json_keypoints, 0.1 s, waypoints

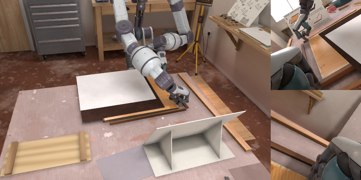R 852 25 789, -7 7 -100, 2 100 7, 0, tips 29 54 100, 32 52 151, 9 54 93. L 482 23 782, 17 -7 -98, -98 -2 -17, 0, tips 29 -54 100, 26 -59 153, 9 -54 93. Base. Camera 1878 -520 1678, -79 20 -57, 24 97 2
{"right": {"points": [860.3, 16.7, 908.1, 851.5, 14.9, 788.0, 851.8, 34.8, 789.3], "thumb": [29.4, 54.3, 99.8], "index": [31.5, 52.1, 150.7], "middle": [8.7, 54.3, 93.3]}, "left": {"points": [461.2, 31.5, 899.6, 472.2, 23.0, 780.0, 491.9, 23.4, 783.4], "thumb": [29.5, -53.8, 100.0], "index": [25.9, -59.2, 153.4], "middle": [9.0, -54.2, 92.7]}, "base": [0.0, 0.0, 0.000]}

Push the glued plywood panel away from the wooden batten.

{"right": {"points": [859.2, 13.7, 905.2, 850.3, 12.6, 785.2, 850.8, 32.5, 786.6], "thumb": [30.1, 54.5, 100.2], "index": [29.5, 43.1, 145.6], "middle": [7.7, 54.3, 93.4]}, "left": {"points": [460.0, 31.9, 899.0, 471.9, 22.8, 779.5, 491.6, 23.1, 783.2], "thumb": [30.7, -54.7, 101.1], "index": [25.9, -60.2, 153.4], "middle": [8.8, -54.8, 93.5]}, "base": [0.0, 0.1, 0.000]}
